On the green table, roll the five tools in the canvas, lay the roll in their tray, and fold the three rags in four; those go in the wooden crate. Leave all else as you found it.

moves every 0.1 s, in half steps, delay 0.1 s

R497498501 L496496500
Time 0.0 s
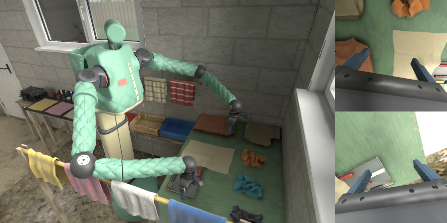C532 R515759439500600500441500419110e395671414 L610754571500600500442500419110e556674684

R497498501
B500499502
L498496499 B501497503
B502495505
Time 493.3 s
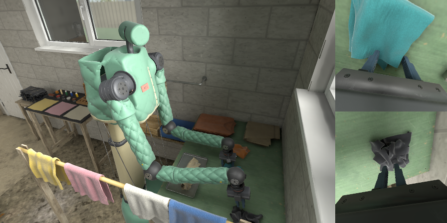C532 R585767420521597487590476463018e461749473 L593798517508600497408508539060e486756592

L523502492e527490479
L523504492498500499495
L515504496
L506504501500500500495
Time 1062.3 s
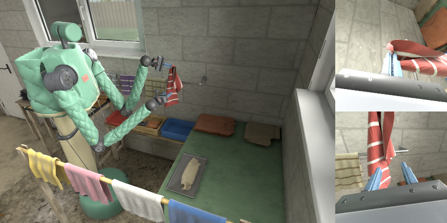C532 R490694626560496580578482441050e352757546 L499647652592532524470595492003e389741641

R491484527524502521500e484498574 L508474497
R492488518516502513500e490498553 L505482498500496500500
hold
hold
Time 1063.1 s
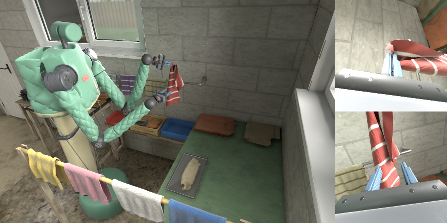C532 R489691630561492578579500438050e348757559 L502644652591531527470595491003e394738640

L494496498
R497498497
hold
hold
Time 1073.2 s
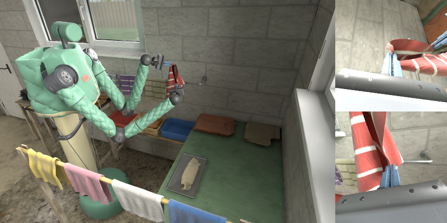C532 R511689646518495598597482482002e391740551 L499644651591530528472595491003e392739638

R517476486488508471500 L484496502501498498500
R517478486490508472500 L485498500
R517476486489508469500 L485498500501498498500
R516474487491510470500 L485496500
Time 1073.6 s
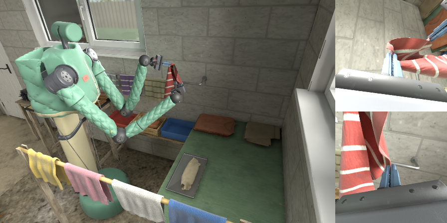C532 R516685642524498597588458478002e396737547 L496644651591528530473596491003e389740639

R514470487489510469500 L484496502502500496500
R511470490488510471500 L484496502
R508468491488508471500 L484496502501498498500
R508468492491508470500 L484496502501498498500
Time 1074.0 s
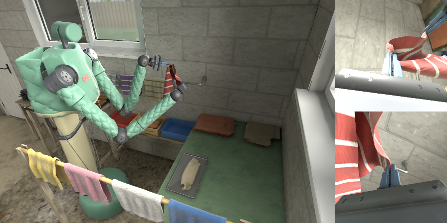C532 R519679640530500595575438477002e398735544 L494643652592527530475596491003e388741639

R506468492488506471500e521486496 L483496504501498498500
R503468493483506473500e525482491 L483496504501498498500
R502464494481504474500 L483496504501498498500
R502462494482504475500 L483496504502498496500
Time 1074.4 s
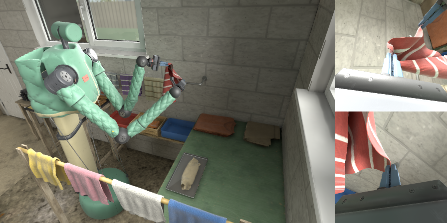C532 R521674638534502594562424479002e401734543 L491643652591526531476597492003e387742639

R502456494482504475500 L483494504
R502454494481504474500 L483494504
R502452494481504474500 L483494504501498498500
R502452494482502475500 L483494504
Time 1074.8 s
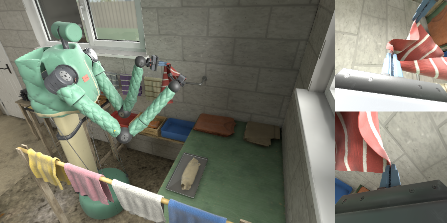C532 R522666637538508592546412489002e407729538 L488643653592524532477597492003e385743640

R501444494481502472500 L483492504499498497500
R500444496481504474500 L483492504499498497500
R499440497482504475500e537464490 L483492504502498496500
R499438497482504475500e536462492 L481492505
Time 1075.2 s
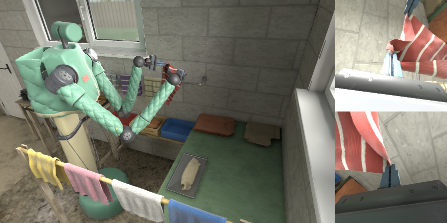C532 R523654636542514589527404502002e415721532 L485642654591523534479597492002e383744640

R499438497481504474500e537458490 L482492507
R501436498481504474500 L482492507501498498500
R498456499486502481500 L487494505
L493496501
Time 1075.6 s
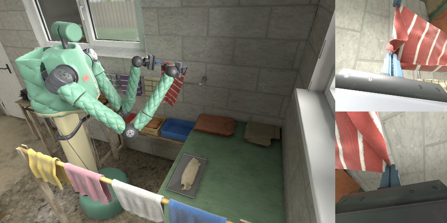C532 R523644635547517587512402513002e420715530 L482641655591521535480598492002e382744641

R497496501
R497496501
hold
hold
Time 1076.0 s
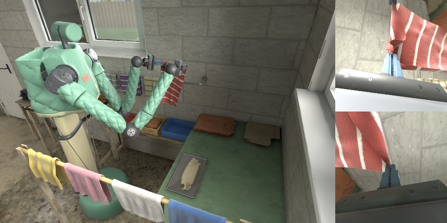C532 R524641635548518586508402516002e422713529 L482641654591521535480598493002e382744641

R497496503
R496496505 L495496502
hold
L497496503
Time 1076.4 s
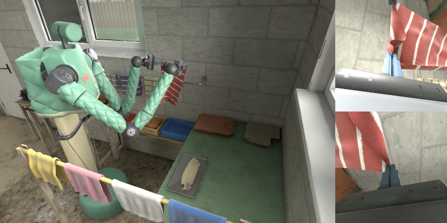C532 R524641635548518586508402516002e422713529 L482641655591521535480598493002e382744641

hold
hold
hold
R496496500
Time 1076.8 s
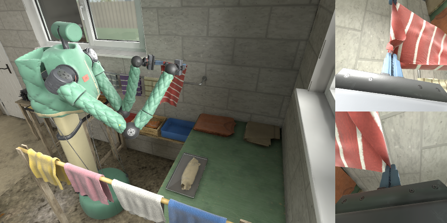C532 R523641635548518586509402516002e422713529 L482641655591521535480598493002e382744641

hold
hold
hold
hold
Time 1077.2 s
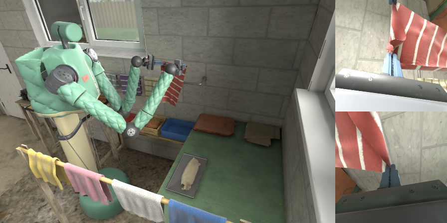C532 R523641635548518586508402516002e422713529 L482641655591521535480598493002e382744641

hold
hold
hold
hold
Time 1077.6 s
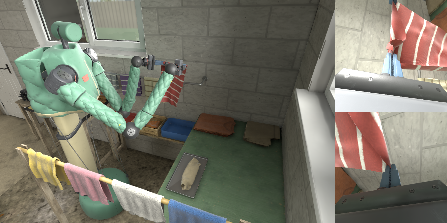C532 R523641635548518586509402516002e422713529 L482641655591521535480598493002e382744641

hold
hold
hold
hold
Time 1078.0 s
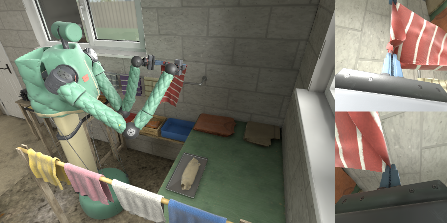C532 R523641635548518586509402516002e422713529 L482641655591521535480598493002e382744641

hold
hold
hold
hold
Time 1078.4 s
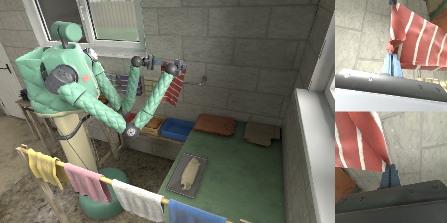C532 R523641635548518586509402516002e422713529 L482641655591521535480598493002e382744641

hold
hold
hold
hold
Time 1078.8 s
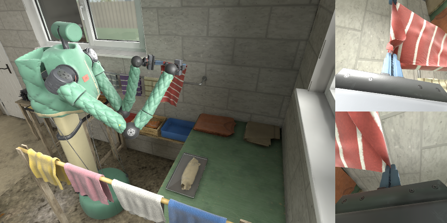C532 R523641635548518586509402516002e422713529 L482641655591521535480598493002e382744641

hold
hold
hold
hold
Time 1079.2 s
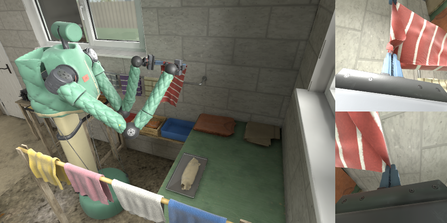C532 R523641635548518586509402516002e422713529 L482641655591521535480598493002e382744641

hold
hold
R501466507500502500500 L499466508493502495500
R503434514500504500500 L500436515486504492500
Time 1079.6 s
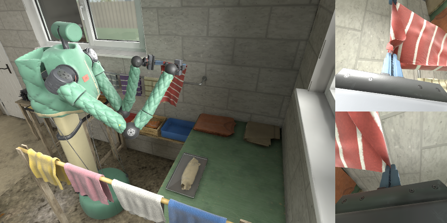C532 R523641635548518586509402515002e422713529 L482641655591521535480598492002e382744641

R505418519498506499500e542452529 L503420519483506493500e584456517
R505424519498506499500e539454530 L502422520483506493500e585456535
R506426522500504500500e538454529 L503424523484504491500
R506424522500504500500e536450528 L503426523484504491500
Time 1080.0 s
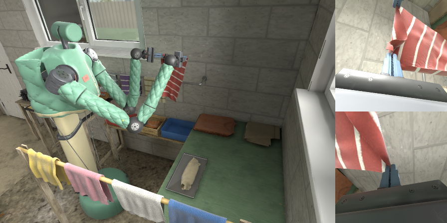C532 R525624639551518584509402516002e431703535 L483624659594519528486597480002e401734643

R505426519500506500500e536448528 L502426520484504491500
R505428518498506499500e534448528 L502428520484504491500
R505432519498506499500 L502432520484504491500
R508430521 L504432521484506491500
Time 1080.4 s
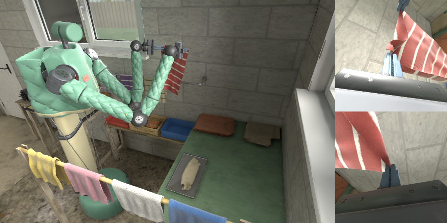C532 R527611643554519582510402516002e436695539 L484611663596517524491595471002e410726640

R508438523500504500500 L505438524484506491500
R507438525500506500500 L506438527484504491500
R507440525e523452534 L506440527485504494500
R507440525500504500500e522452535 L504440526486504496500
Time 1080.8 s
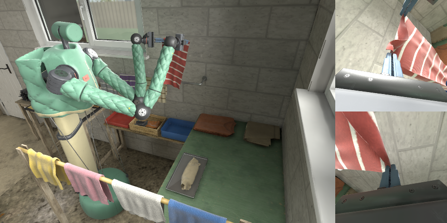C532 R530597649557519580511402516002e443682546 L487597669597514518495591460002e424711637

R508442527500504500500e521450533 L506440527488504497500
R509446525498506499500e520448530 L506446527489504495500
R510448526 L507448529489502495500
R509446530500504500500 L506446531489504495500e531452498
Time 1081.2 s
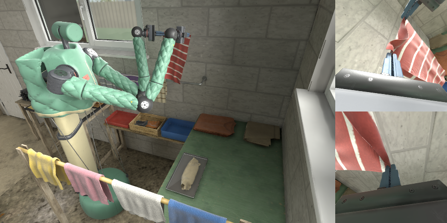C532 R533586655559520578511402516002e447672552 L489586675598512514496588452002e433699638

R509450530499504502500 L508448532488504497500
R511450531499504502500 L509450530486504496500
R513452532500504500500 L508452532487502494500
R510456528500504500500 L509458530489504495500
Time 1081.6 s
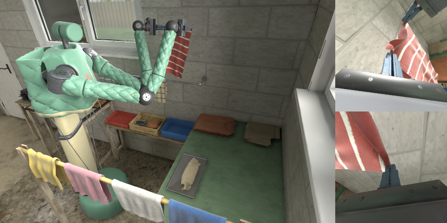C532 R536577662561521577513402516002e450661558 L492577682599511510496583444002e440688638

R504472517 L503470519
R498484504
L495496496
R497496492
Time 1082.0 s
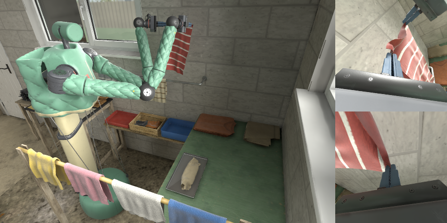C532 R537573665562521576513402516002e451657560 L492574685599510508496581442002e442684639

hold
hold
R496496498 L497496497
R497496497
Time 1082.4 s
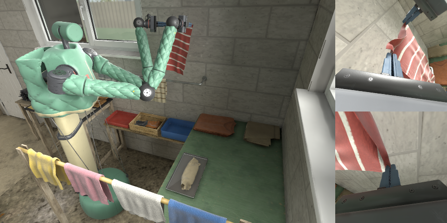C532 R537574664562521576513402516002e450657560 L493574685599510508496582442002e442684639

R496496494 L496496494
hold
hold
hold
